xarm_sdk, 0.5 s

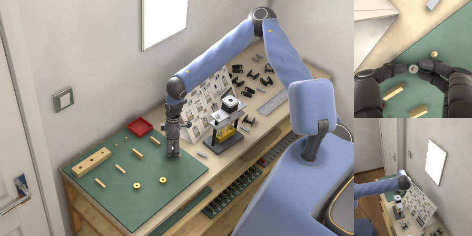R 678 -113 865, -2 3 -100, -77 64 3, 26, tips 0 -25 158, 15 23 160, -15 24 160. Base. Camera -219 916 2334, 47 -56 -68, -73 -69 6
arm.set_servo_cartesian([678.4, -112.9, 864.8, 178.1, 0.3, -129.9])
arm.set_gripper_position(145)
arm.move_thumb(0.0, -25.1, 158.3)
arm.move_index(15.2, 23.2, 160.3)
arm.move_middle(-15.2, 23.7, 160.1)
base.move(0.0, 0.0, 0.0)

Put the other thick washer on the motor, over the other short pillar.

arm.set_servo_cartesian([678.3, -113.0, 864.5, 178.0, 0.3, -129.9])
arm.set_gripper_position(75)
arm.move_thumb(0.0, -18.8, 158.3)
arm.move_index(15.2, 15.2, 160.3)
arm.move_middle(-15.2, 15.6, 160.2)
